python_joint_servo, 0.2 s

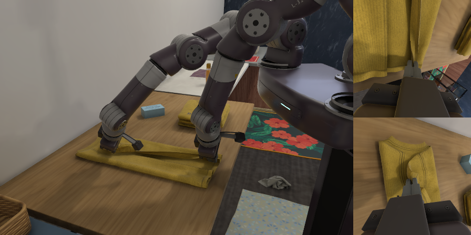R joints -14 85 13 36 -50 56 65, 612 -193 35, 17 -61 -77, -36 -77 53, 5. L joints -36 29 84 50 72 33 -57, 276 -109 27, -23 -48 -85, -37 -76 53, 4. Torso joints 795. Base. Camera 457 640 504, -7 -91 -40, -100 8 0
right.servo_j([-0.253, 1.491, 0.219, 0.637, -0.866, 0.983, 1.135])
right.gripper.move(0.005)
left.servo_j([-0.622, 0.501, 1.462, 0.864, 1.259, 0.582, -1.002])
left.gripper.move(0.004)
torso.move(0.795)
base.move(0.000, 0.000, 0.000)

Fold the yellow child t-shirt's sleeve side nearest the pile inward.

right.servo_j([-0.253, 1.487, 0.223, 0.647, -0.875, 0.973, 1.146])
right.gripper.move(0.006)
left.servo_j([-0.622, 0.503, 1.463, 0.862, 1.260, 0.582, -1.004])
left.gripper.move(0.006)
